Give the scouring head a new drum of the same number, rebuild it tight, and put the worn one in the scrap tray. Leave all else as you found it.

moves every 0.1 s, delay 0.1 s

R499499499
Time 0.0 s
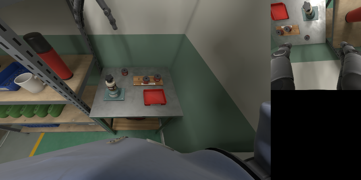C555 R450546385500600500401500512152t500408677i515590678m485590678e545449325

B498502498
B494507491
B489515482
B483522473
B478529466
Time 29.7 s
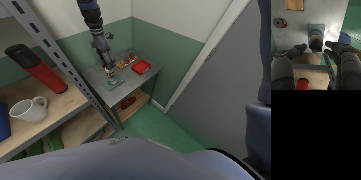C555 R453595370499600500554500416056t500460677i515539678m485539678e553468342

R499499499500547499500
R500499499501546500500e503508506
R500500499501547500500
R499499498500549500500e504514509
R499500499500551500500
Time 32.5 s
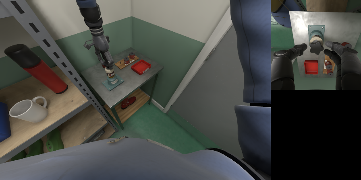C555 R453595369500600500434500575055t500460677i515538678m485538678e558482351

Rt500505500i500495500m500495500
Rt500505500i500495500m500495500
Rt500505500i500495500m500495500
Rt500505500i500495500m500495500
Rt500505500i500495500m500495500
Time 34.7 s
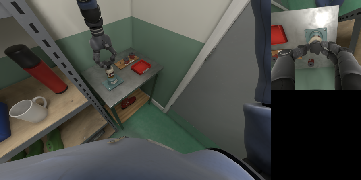C555 R454595370500600500430500429032t500471676i515524678m485528678e551465339

R495498499500446500500e489484486
R495498498500446500500e488484486
R495498498500446500500e487484485
R495498497499446501500e487484484
R495498497499446501500
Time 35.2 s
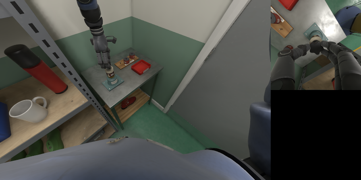C555 R454595370501600500519500402032t500472676i515525678m485528678e545456331

R495498496500446500500
R495498496500445500500e483486483
R496498496499445500500e483486482
R496498495499446500500e483487482
R497498495499446500500e482487482
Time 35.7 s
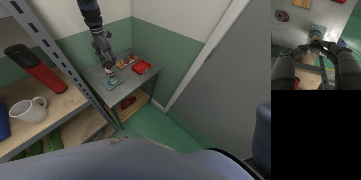C555 R453595370500600500592500461032t500472676i515525678m485528678e537447321

R497498495500445500500e481488482
R498498495500446500500e481489482
R499498496499450500500e491496492
R499498496499454500500e496499498
R500498497499458500500e500501501
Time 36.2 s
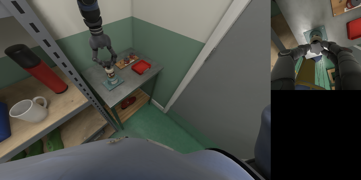C555 R453595370500600500586500551032t500473676i515526678m485529678e530443314

R500498497500461500500e507505508
R500498497500470500500e513508514
R500498498499484500500t500527489i500478492
hold
hold
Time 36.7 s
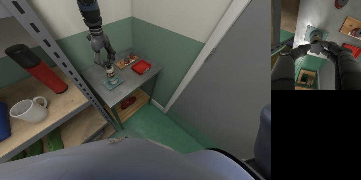C555 R453595370500600500550500587032t500473676i515525678m485529678e533445316

Rt500522492i500483494m500481494e505504506
R500498498500501500500t500509497i500493498m500493498e508506509
Rt500499500i500501500m500501500e510507511
R500499498500502500500t500498500i500502500m500502500
R500499498500505500500t500497500i500503500m500503500
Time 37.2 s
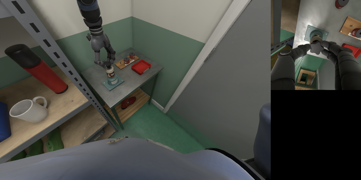C555 R453595370500600500551500586035t500471676i515527678m485531678e536446319

R500499498500508500500t500496500i500504500m500503500
R500499499500516500500t500490500i500511500m500509500
R500499499500526500500i500512500m500507500
R499499499500538500500m500505500
R499499499500548500500i500503500
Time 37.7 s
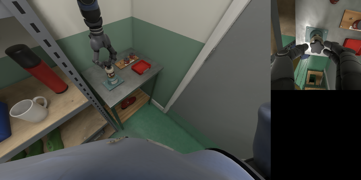C555 R453595370500600500574500567055t500461677i515538678m485539679e540450324

R499499499500552500500i500499500
R499500499500553500500
R499499499500554499500
R499499499500553499500e509518517
R499499499500554499500
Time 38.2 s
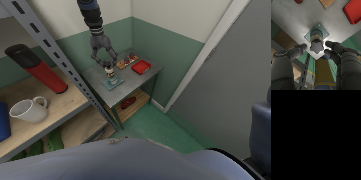C555 R453595370500600499598500478057t500460677i515539678m485539679e548459334

R499499499501554500500
R499500500501553500500e509519515
R500500499500552500500
R499499499500549500500
R499499499500547499500e505517513
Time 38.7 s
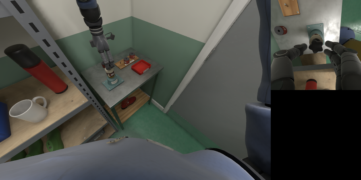C555 R453594370499600500539500408057t500460677i515539678m485539679e554468342

R499499499500546499500e501510508
R499499498500548500500e502508506
R500499498500550500500
R500500499500551500500
R500500500500551499500e504518511
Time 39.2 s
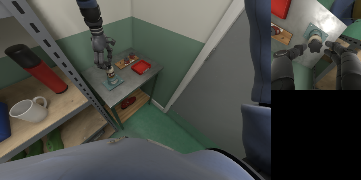C555 R453594370500600500454500411057t500460677i515539678m485539679e556475347

R500500499500551499500
R499498498500551500500
R499499498500551500500e504517510
R499499499500550500500
R499499498500551499500
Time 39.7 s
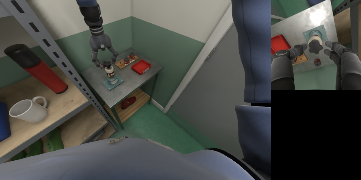C555 R453594370500600500401500484057t500460677i515539678m485539679e558483352

R499499498500551499500e502516509
R499500498500550500500e501513507
R499499499501545500500e499495498
R499499499500537500500e495479489
R499498498500523500500e495480489
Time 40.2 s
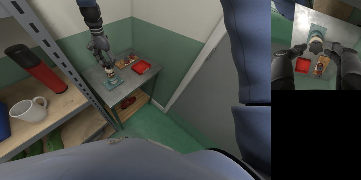C555 R453595369500600500424500565057t500460677i515539678m485539679e558484352

hold
hold
R500500501500500500500
Rt500503500i500496500m500496500
Rt500505500i500495500m500494500
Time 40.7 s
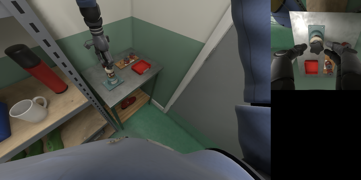C555 R454595370500600500434500575056t500460677i515539678m485539679e557481350

Ri500495500
Rt500505500i500494500m500494500
R499499499t500505500i500494500m500494500
Rt500505500i500494500m500494500
Rt500505500i500494500m500494500
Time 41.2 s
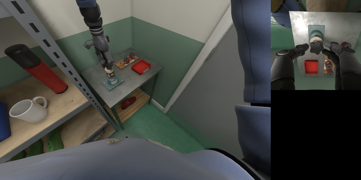C555 R453594369500600500434500575041t500467677i515531678m485531679e558481350

Rt500505500i500494500m500499499
Rt500501500i500494500
Rt500501500i500499500m500497499
Rt500510497i500493498m500489498
Rt500519493i500486495m500482495
R499499499500498500500t500521493i500484495m500482495
R499499499500487500500t500521493i500484495m500482495
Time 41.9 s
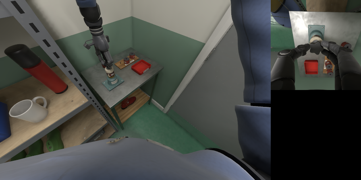C555 R453595369500600500434500575033t500471676i515525678m485529678e558481350

R499499499500474500500t500521493i500484495m500482495
R499498499500461500500t500522492m500481494e496487492
R499498499500453500500t500524491i500482494m500480494
R498498499500449500500t500527489i500481493m500478493e494483489
R498498500500448500500t500528488i500480492m500477492
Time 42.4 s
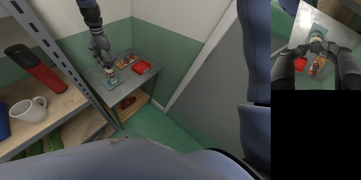C555 R454594370500600500403500523032t500471676i515524678m485528678e556475346

R498498500500448500500e492483489
R497498500500448500500
R497498500500448500500e491483487
R496498500500449500500
R496498499500449500500e490483487
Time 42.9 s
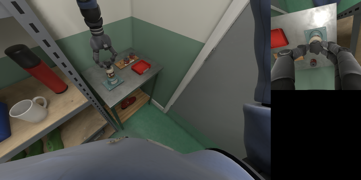C555 R454594370500600500424500435032t500471676i515524678m485527678e551465340

R496498499500448501500e489482486
R495498499500447501500e489483485
R495498498500445500500e487484485
R495498498500445500500e486484484
R495498498499446500500e486485484
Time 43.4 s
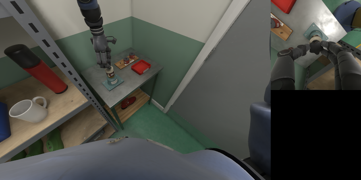C555 R454595370500600500509500400032t500471676i515524678m485527678e545456331

R495498497499445500500e485485483
R495498497500446501500e484485483
R495498496500446501500
R496498496500446500500
R496498495500446500500
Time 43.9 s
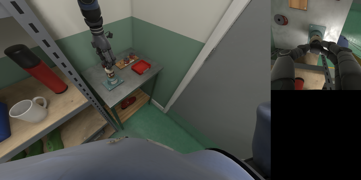C555 R453595370500600500588500452032t500472676i515524678m485528678e537448321

R497497495499445500500e481488481
R497497495499445500500e479488479
R498496495500448500500e483491483
R498496496500452500500e495497495
R499496496499456500500e502501502
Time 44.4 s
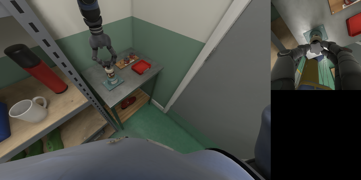C555 R453594370501600500590499544032t500472676i515525678m485528678e530442313

R500495497499459501500e511505510
R500494497500464501500e517508515
R500495498500478500500e514508514
R499499498500491500500
hold
